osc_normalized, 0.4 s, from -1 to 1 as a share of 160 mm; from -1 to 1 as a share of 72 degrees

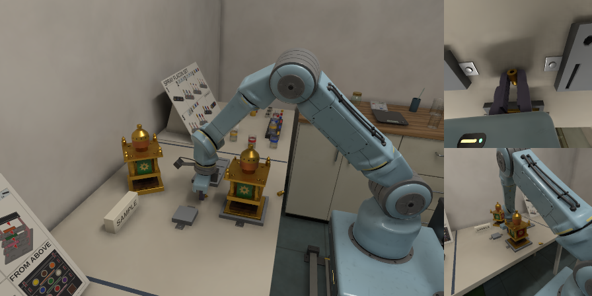R 593 -25 13, 7 1 -100, 13 -99 0, 13. Base. Camera 347 724 590, 22 -86 -46, -96 -26 3

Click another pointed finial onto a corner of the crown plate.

[0.000, 0.000, 0.016, 0.000, 0.000, 0.000, 1.00, 0.000, 0.000, 0.000]
